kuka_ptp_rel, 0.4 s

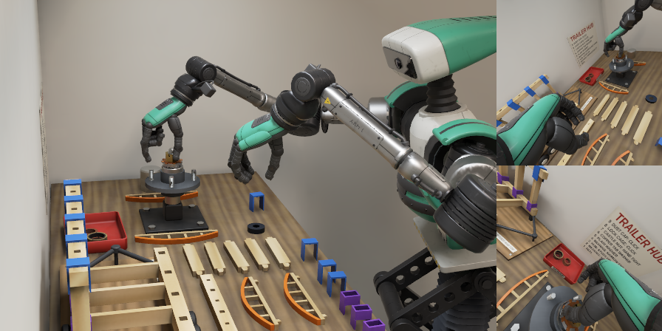R joints 93 19 -52 64 58 -81 12, 691 -83 1035, 0 1 -100, 92 39 1, 33, tips 21 12 125, 15 77 125, 7 43 74, -10 40 66, -22 39 59. L joints 114 79 -71 112 103 -79 27, 468 263 1116, -7 -25 -97, -97 25 0, 22, tips 15 -28 125, 21 -65 126, 4 -65 125, -13 -66 122, -27 -68 109. Torso joints 194. Base. Camera 498 1538 1541, -1 -95 -31, -100 0 2

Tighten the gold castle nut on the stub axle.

R: PTP_REL {A1 0.53, A2 0.36, A3 1.87, A4 -4.88, A5 3.11, A6 1.22, A7 -8.72}
R: GRIP(22.0)
R: SET_thumb({thumb_x -4.0, thumb_y 4.1, thumb_z -1.3})
L: PTP_REL {A1 0.15, A2 0.04, A3 0.11, A4 0.32, A5 -0.01, A6 -0.12, A7 0.29}
L: GRIP(22.5)
SET_base({forward 0.1, left 0.2, turn_left 0.06})
